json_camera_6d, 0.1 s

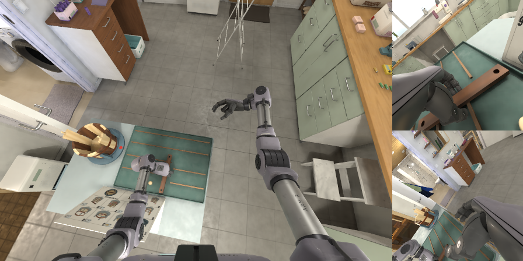R 120 -93 755, -78 62 9, -43 -64 64, 64, tips 14 7 124, 24 86 125, 5 86 126, -11 40 66, -27 38 59. L -205 285 933, 0 37 93, -98 -17 6, 39, tips 15 -20 124, 23 -74 126, 5 -74 125, -11 -40 66, -27 -38 60. Base. Head 0 69. Camera 999, 0 -36 -93
{"right": {"position": [0.120, -0.093, 0.755], "rotation": [-0.455, -0.458, -0.763, -0.433, -0.635, 0.640], "gripper": 0.064, "thumb": [0.014, 0.007, 0.124], "index": [0.024, 0.086, 0.125], "middle": [0.005, 0.086, 0.126], "ring": [-0.011, 0.040, 0.066], "little": [-0.027, 0.038, 0.059]}, "left": {"position": [-0.205, 0.285, 0.933], "rotation": [-0.178, 0.916, -0.360, -0.984, -0.167, 0.063], "gripper": 0.039, "thumb": [0.015, -0.020, 0.124], "index": [0.023, -0.074, 0.126], "middle": [0.005, -0.074, 0.125], "ring": [-0.011, -0.040, 0.066], "little": [-0.027, -0.038, 0.060]}, "base": [0.000, 0.000, 0.000], "head": [0.001, 1.200]}

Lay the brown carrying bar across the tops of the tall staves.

{"right": {"position": [0.120, -0.093, 0.755], "rotation": [-0.455, -0.458, -0.763, -0.433, -0.635, 0.640], "gripper": 0.065, "thumb": [0.015, 0.007, 0.124], "index": [0.024, 0.086, 0.125], "middle": [0.005, 0.087, 0.126], "ring": [-0.011, 0.040, 0.066], "little": [-0.027, 0.038, 0.059]}, "left": {"position": [-0.205, 0.285, 0.933], "rotation": [-0.179, 0.916, -0.359, -0.984, -0.167, 0.062], "gripper": 0.034, "thumb": [0.015, -0.024, 0.124], "index": [0.022, -0.070, 0.126], "middle": [0.005, -0.071, 0.125], "ring": [-0.011, -0.039, 0.066], "little": [-0.027, -0.038, 0.060]}, "base": [0.000, 0.000, 0.000], "head": [0.002, 1.200]}
